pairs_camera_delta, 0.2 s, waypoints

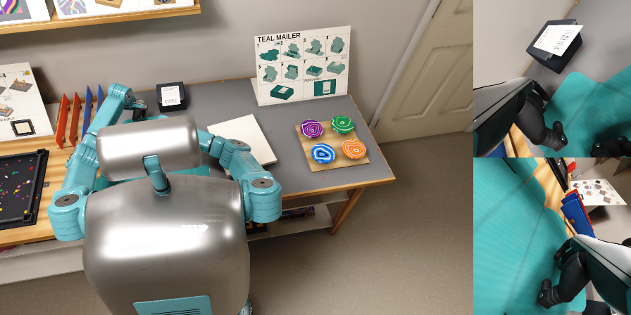R -347 -56 1371, 10 29 95, -97 -17 15, 30, tips 16 16 107, 16 77 107, 6 43 74. L -404 -149 1400, -2 76 65, -6 64 -76, 32, tips 16 -16 107, 15 -82 108, 6 -43 74. Base. Camera 1887, 0 -58 -82

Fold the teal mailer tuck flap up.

R: position x=+2 y=+8 z=+12 rotation rx=-0.5 ry=+1.8 rz=-0.7 grip=+8 thumb thumb_x=+0 thumb_y=+0 thumb_z=+0 index index_x=-2 index_y=+16 index_z=+5 middle middle_x=+0 middle_y=+0 middle_z=-1 | L: position x=+4 y=+8 z=-28 rotation rx=-0.7 ry=+0.4 rz=+0.1 grip=-7 thumb thumb_x=+0 thumb_y=+0 thumb_z=+0 index index_x=+2 index_y=+15 index_z=-4 middle middle_x=+0 middle_y=+0 middle_z=+1 | base forward=+0 left=+0 turn_left=+0.0
